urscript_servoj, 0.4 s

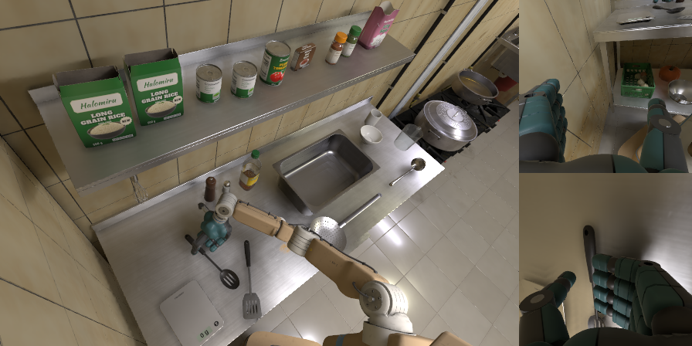R joints 30 42 63 55 -89 118, 587 -468 897, 18 26 -95, -56 -77 -31, 35, tips 0 -71 181, 43 -11 166, 14 -11 166, -14 -11 166, -43 -11 166. L joints -53 11 116 96 -36 -16, 228 223 828, 79 -43 -43, -52 -84 -12, 156, tips 0 97 180, 43 -93 183, 14 -93 183, -14 -93 183, -43 -93 183. Torso joints 592. Camera 515 -16 2130, -7 -58 -81, -97 -15 18
servoj([0.5212, 0.7406, 1.1019, 0.9633, -1.5618, 2.0561]) # right
rq_move(198) # right
set_thumb([0.000, -0.071, 0.181]) # right
set_index([0.043, -0.011, 0.166]) # right
set_middle([0.014, -0.011, 0.166]) # right
set_ring([-0.014, -0.011, 0.166]) # right
set_little([-0.043, -0.011, 0.166]) # right
servoj([-0.9295, 0.1955, 2.0314, 1.6675, -0.6232, -0.2773]) # left
rq_move(0) # left
set_thumb([0.000, 0.097, 0.180]) # left
set_index([0.043, -0.093, 0.183]) # left
set_middle([0.014, -0.093, 0.183]) # left
set_ring([-0.014, -0.093, 0.183]) # left
set_little([-0.043, -0.093, 0.183]) # left
set_torso([0.592])

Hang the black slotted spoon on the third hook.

servoj([0.4869, 0.7631, 1.0927, 1.0541, -1.5014, 2.0195]) # right
set_thumb([0.000, -0.072, 0.181]) # right
set_index([0.043, -0.011, 0.165]) # right
set_middle([0.014, -0.011, 0.165]) # right
set_ring([-0.014, -0.011, 0.165]) # right
set_little([-0.043, -0.011, 0.165]) # right
servoj([-0.9289, 0.1954, 2.0311, 1.6665, -0.6227, -0.2764]) # left
